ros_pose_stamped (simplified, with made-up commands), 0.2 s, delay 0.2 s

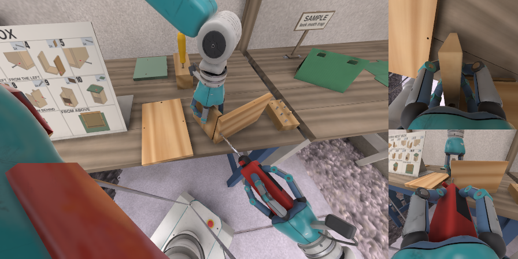R 290 -33 912, 40 92 1, 66 -28 -70, 34, tips 0 -24 122, 22 0 122, 0 23 122, -25 0 122. L 377 168 912, -4 4 -100, 93 36 -2, 17, tips 0 14 121, 16 0 122, 0 -16 123, -16 0 122. Base. Head 35 55. Camera 135 41 1224, 47 33 -82, 57 -82 0
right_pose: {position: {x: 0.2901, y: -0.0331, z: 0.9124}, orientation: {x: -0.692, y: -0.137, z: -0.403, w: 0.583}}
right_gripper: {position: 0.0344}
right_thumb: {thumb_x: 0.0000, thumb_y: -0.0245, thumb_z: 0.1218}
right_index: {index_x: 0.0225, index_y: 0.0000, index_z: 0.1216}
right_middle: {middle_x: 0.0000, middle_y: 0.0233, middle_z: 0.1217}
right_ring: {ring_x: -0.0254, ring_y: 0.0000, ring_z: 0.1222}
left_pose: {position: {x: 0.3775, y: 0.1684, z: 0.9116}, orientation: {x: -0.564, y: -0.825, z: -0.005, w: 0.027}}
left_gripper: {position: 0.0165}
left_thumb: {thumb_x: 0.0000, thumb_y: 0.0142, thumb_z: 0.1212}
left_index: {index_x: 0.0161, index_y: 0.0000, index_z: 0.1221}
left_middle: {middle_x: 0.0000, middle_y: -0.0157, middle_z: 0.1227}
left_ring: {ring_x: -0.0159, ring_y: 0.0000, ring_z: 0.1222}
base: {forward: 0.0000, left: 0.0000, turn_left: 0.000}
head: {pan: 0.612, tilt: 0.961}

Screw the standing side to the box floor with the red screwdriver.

right_pose: {position: {x: 0.2945, y: -0.0232, z: 0.9145}, orientation: {x: -0.694, y: -0.133, z: -0.398, w: 0.585}}
right_gripper: {position: 0.0195}
right_thumb: {thumb_x: 0.0000, thumb_y: 0.0146, thumb_z: 0.0901}
right_index: {index_x: -0.0245, index_y: 0.0000, index_z: 0.0726}
right_middle: {middle_x: 0.0000, middle_y: -0.0247, middle_z: 0.0727}
right_ring: {ring_x: 0.0246, ring_y: 0.0000, ring_z: 0.0722}
left_pose: {position: {x: 0.3730, y: 0.1582, z: 0.9121}, orientation: {x: -0.567, y: -0.824, z: 0.002, w: 0.020}}
left_gripper: {position: 0.0014}
left_thumb: {thumb_x: 0.0000, thumb_y: -0.0204, thumb_z: 0.0877}
left_index: {index_x: -0.0280, index_y: 0.0000, index_z: 0.0681}
left_middle: {middle_x: 0.0000, middle_y: 0.0303, middle_z: 0.0657}
left_ring: {ring_x: 0.0290, ring_y: 0.0000, ring_z: 0.0672}
